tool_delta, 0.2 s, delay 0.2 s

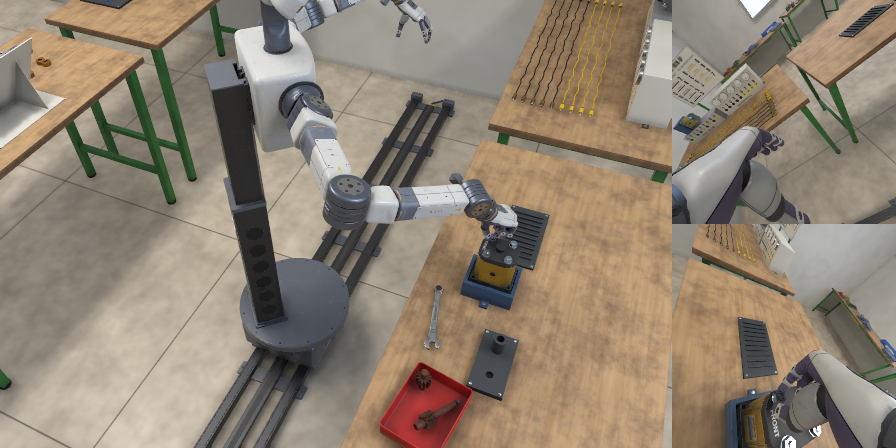R 385 1189 1070, 0 100 0, 90 0 43, 4, tips 14 33 124, 16 60 125, 6 44 66, -10 40 58, -21 40 53. L 255 1155 2054, 0 100 0, -92 0 39, 96, tips 15 10 123, 21 -103 125, 4 -104 126, -13 -104 122, -29 -103 103. Base. Camera 1372, -2 73 69, 100 3 0

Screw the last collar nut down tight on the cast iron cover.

R501499500500500569496t503511497i501488496m500501497r499502498l500501498 L500500500t500500500i500500500m500500500r500500500l500500500 B500500500
